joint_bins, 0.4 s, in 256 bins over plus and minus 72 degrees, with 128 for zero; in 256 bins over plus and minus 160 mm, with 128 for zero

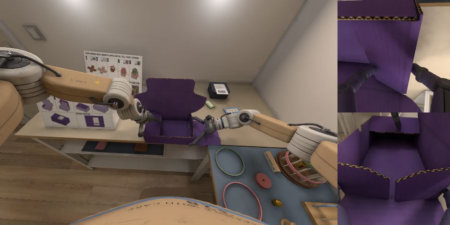R joints 55 33 -78 60 -39 41 117, 444 -111 820, 4 91 -40, 100 -5 0, 126, tips 0 -89 136, 0 84 139. L joints 98 14 -116 101 -53 -22 82, 461 93 867, 41 -17 -90, 6 99 -16, 57, tips 0 36 146, 0 -38 146. Torso joints 497. Base. Head 0 49. Camera 100 -2 1364, 66 0 -75, 0 -100 0

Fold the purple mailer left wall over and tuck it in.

128 128 128 128 128 128 128 255 128 128 128 128 128 128 123 124 124 129 128 112 132 84 128 125 127 128 133 127 128 128 128 128 128 128
